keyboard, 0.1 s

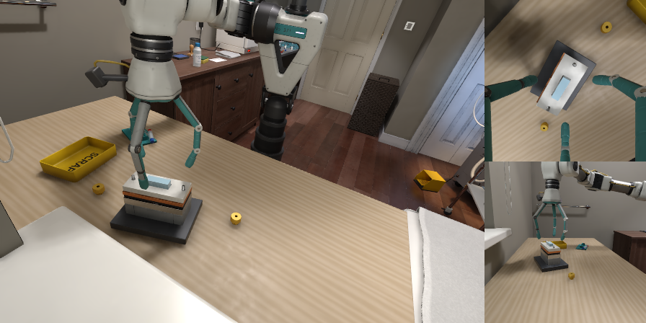R -124 299 400, 0 100 -1, 15 1 99, 103, tips 0 -58 199, 50 29 200, -50 29 199. Base. Camera 1214, 8 55 83, 99 -14 0

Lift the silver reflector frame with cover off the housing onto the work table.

> f5
